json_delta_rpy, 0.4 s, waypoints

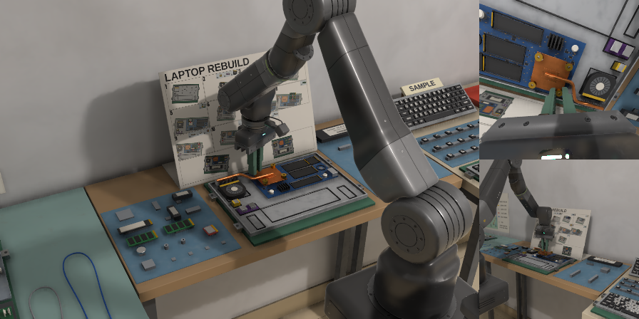R 589 58 41, 0 0 -100, -40 91 0, 12. Base. Camera -507 653 835, 76 -38 -52, -45 -89 -1

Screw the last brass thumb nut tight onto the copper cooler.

{"arm": {"position": {"x": 0.9, "y": 0.1, "z": 0.3}, "rotation": {"roll": 0.0, "pitch": 0.1, "yaw": 0.0}, "grip": 0.25}, "base": {"forward": -0.1, "left": -0.1, "turn_left": 0.0}}
